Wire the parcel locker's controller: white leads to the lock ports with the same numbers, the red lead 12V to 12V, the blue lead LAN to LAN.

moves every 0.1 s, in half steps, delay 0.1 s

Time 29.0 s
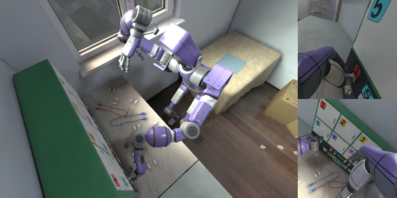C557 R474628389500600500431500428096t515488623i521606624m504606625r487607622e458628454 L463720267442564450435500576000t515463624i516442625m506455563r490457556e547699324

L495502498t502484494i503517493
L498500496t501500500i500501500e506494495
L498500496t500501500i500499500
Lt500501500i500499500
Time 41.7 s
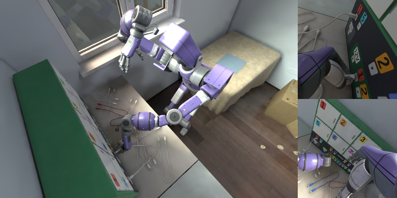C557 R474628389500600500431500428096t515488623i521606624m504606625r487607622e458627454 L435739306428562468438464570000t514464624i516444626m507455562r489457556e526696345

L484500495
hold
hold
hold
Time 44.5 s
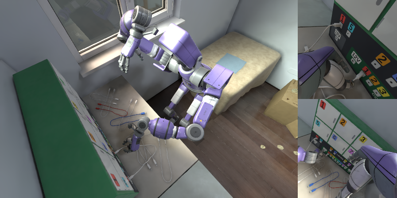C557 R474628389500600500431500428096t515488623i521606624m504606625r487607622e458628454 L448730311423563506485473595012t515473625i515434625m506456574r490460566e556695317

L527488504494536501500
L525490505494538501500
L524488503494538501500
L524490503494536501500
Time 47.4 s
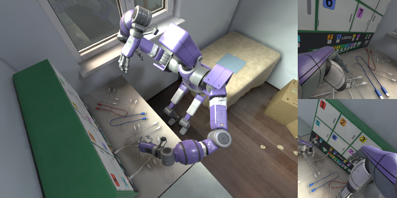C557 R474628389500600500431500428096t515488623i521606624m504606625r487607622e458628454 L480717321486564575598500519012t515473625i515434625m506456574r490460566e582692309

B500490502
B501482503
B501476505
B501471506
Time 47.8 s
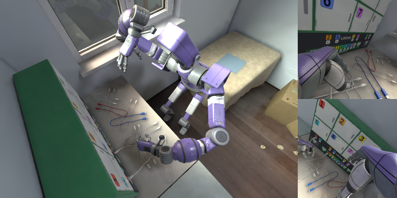C557 R471628391500600500431500427096t515488623i521606624m504606625r487607622e455628456 L477717324485564575598500519012t515473625i515434625m506456574r490460566e580692311

B501468507
B502466507
B502466507
B502468506
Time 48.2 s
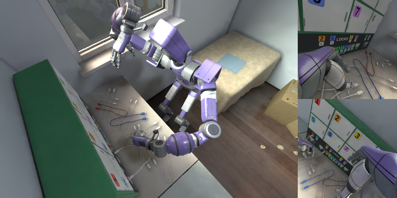C557 R460628399500600500433500426096t515488623i521606624m504606625r487607622e442628464 L468717332484564575598500521012t515473625i515434625m506456574r490460566e570692322

B501471506
B501477505
B500483504
B500490502
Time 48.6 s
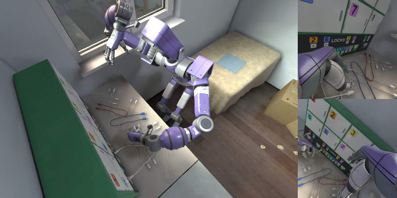C557 R453628404500600500434500425096t515488623i521606624m504606625r487607622e435628469 L462717337483564574597500523012t515473625i515434625m506456574r490460566e565692328

hold
hold
hold
hold
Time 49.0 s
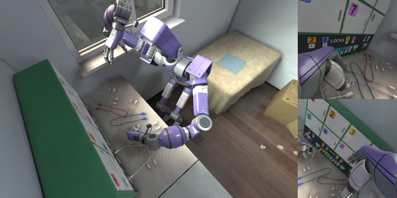C557 R452628405500600500434500425096t515488623i521606624m504606625r487607622e433628470 L461717338482564575597500523012t515473625i515434625m506456574r490460566e563692330

hold
L500512500
L500528500
L500546500
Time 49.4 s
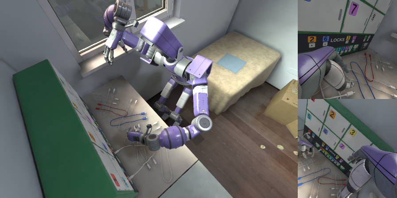C557 R452628405500600500434500425096t515488623i521606624m504606625r487607622e433628470 L461720338482564574597500523012t515473625i515434625m506456574r490460566e563693330

L501560502
L501568502
L500566500
L500554500
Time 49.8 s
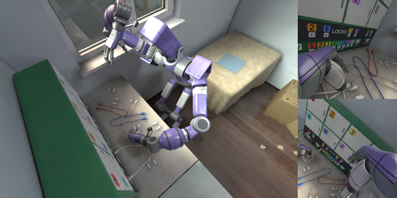C557 R452628405500600500434500425096t515488623i521606624m504606625r487607622e433628470 L461733338482564575597500523012t515473625i515434625m506456574r490460566e562700332

L500538500
L500518500
hold
hold
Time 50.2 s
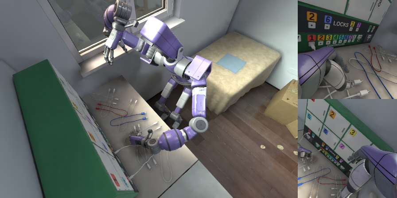C557 R452628405500600500434500425096t515488623i521606624m504606625r487607622e433628470 L461738338482564575597500523012t515473625i515434625m506456574r490460566e562702333

L497504513e504494498
L495510525500498500500
L493518535500496500500
L494524537500494500500
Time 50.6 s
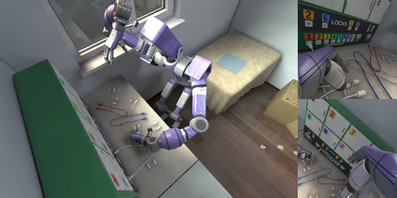C557 R452628405500600500434500425096t515488623i521606624m504606625r487607622e433627470 L460740341482564574597500524012t515473625i515434625m506456574r490460566e562702333

L495526530
L497528517
L498524510
L499518503
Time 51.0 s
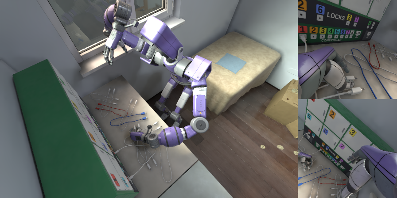C557 R452628405500600500434500425096t515488623i521606624m504606625r487607622e433628470 L459746347480564574597500526012t515472625i515434625m506456574r490460566e563706334

hold
hold
hold
hold
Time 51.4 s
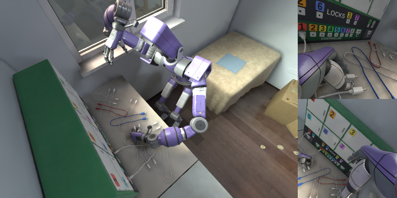C557 R452628405500600500434500425096t515488623i521606624m504606625r487607622e433627470 L459747347480564574597500526012t515472625i515434625m506456574r490460566e563706335

Lt500497500i500502500
Lt500494500i500505500
hold
Lt500495500i500505500
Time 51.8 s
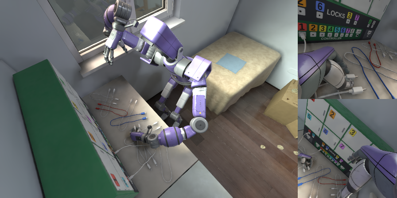C557 R452628405500600500434500425096t515488623i521606624m504606625r487607622e433627470 L459747347480564574597500526006t515468625i516438625m506456574r490460566e563706335

Lt500495500i500505500
Lt500495500i501505500
Lt500499500i500502500
Lt501485495i502515495m500500499r500500499
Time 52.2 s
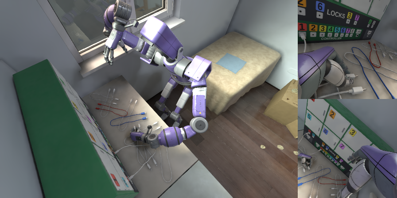C557 R452628405500600500434500425096t515488623i521606624m504606625r487607622e433627470 L459747347480564574597500526002t515465625i516441626m506456574r490460566e563706335

Lt503473488i505527488m500500497r500500497
Lt504465483i507534482
Lm500500497r500500497
Lm500500497r500500497
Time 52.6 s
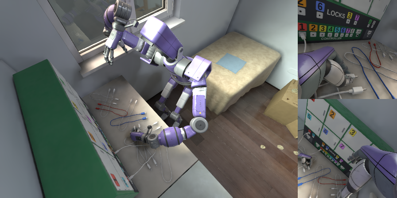C557 R452628405500600500434500425096t515488623i521606624m504606625r487607622e433627470 L459747347480564574597500526000t515463624i516442626m506456571r490460563e563706335

Lm500500497
Lm500500497r500500497
hold
Lm500500497r500499497
L503490492500498500500
L504480482499496498500
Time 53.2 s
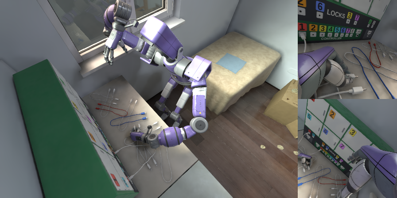C557 R452628405500600500434500425096t515488623i521606624m504606625r487607622e433627470 L459747347480564574597500526000t515463624i516442626m506456567r490459558e563706335

L504474478499488498500m500500497r500499499
L503474479501480497500
L500476482502470495500
L498478483502466495500m500499499r500499499e529458486
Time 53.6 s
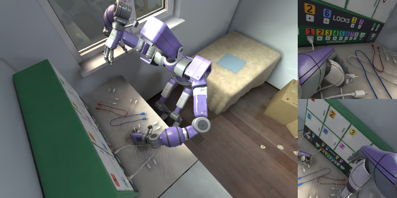C557 R452628405500600500434500425096t515488623i521606624m504606625r487607622e433628470 L460742342473565571593498537000t514463624i516442626m507455563r490458557e568701333

L495478485502462495500e521452485
L493480486502462495500e513452486
L489482488503464496500e505452488
L486482489504464495500
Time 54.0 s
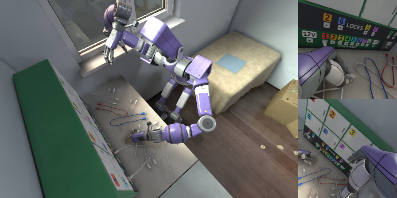C557 R452628405500600500434500425096t515488623i521606624m504606625r487607622e433627470 L458738339459565564582495557000t514463624i516442626m507455563r490457556e571694330

L484482490504462495500
L482484491504462495500
L480486492505462497500
L478486493505462497500
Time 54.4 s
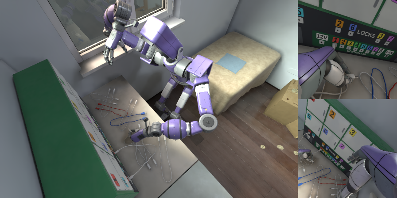C557 R452628405500600500434500425096t515488623i521606624m504606625r487607622e433627470 L454734337446565553564491576000t513463624i516442626m507455563r490457556e570689329

L477488494504460498500
L477488494504460498500e469520505
L477490494505462497500
L475490495505462497500
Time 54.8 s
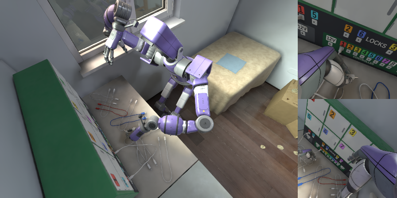C557 R452628405500600500434500425096t515488623i521606624m504606625r487607622e433628470 L449732335434565539540487591000t513463624i516442626m507455563r490457556e566694330

L474494493506462499500
L476496492504462500500
L476498492504462500500
L475500495506462499500e445508515
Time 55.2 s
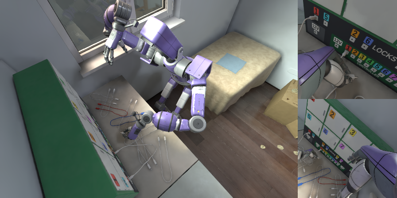C557 R452628405500600500434500425096t515488623i521606624m504606625r487607622e433628470 L444730333426564522514483597000t513463624i516442626m507455563r490457556e557698332

L474502493506464499500t507467484e443504516
L474504493504464500500e443508520
L476510492504462500500e443512525
L476512492504462500500e442510527
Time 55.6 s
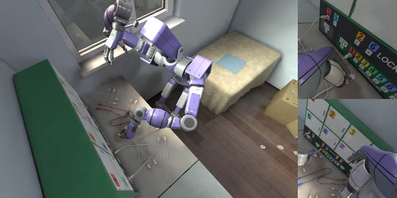C557 R452628405500600500434500425096t515488623i521606624m504606625r487607622e433627470 L438730330423563502484478596000t513463624i516442626m507455563r490457556e542700337

L478512491505462502500
L480512492505464502500e448522535
L480516492505464502500e448528542
L480518492504464503500
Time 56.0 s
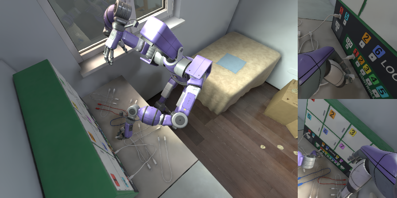C557 R452628405500600500434500425096t515488623i521606624m504606625r487607622e433628470 L433733327424563484460474588000t513463624i516442626m507455563r490457556e531704344

L483518493504466503500
L484518495503472501500
L485518492503480501500
L486516489501488502500
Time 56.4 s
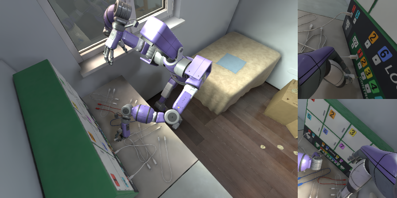C557 R452628405500600500434500425096t515488623i521606624m504606625r487607622e433627470 L430737325429563469441471576000t513463624i516442626m507455563r490457556e521706352

L492510493500494500500
hold
hold
hold
